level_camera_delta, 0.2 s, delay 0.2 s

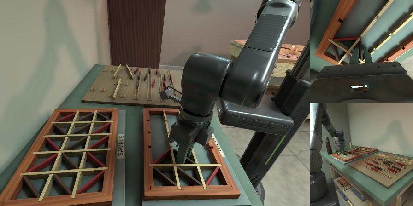R 105 336 290, 0 100 0, 66 0 76, 16. Camera 368, 4 53 85, 100 -8 0

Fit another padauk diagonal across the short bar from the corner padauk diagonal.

R497466528500507500500
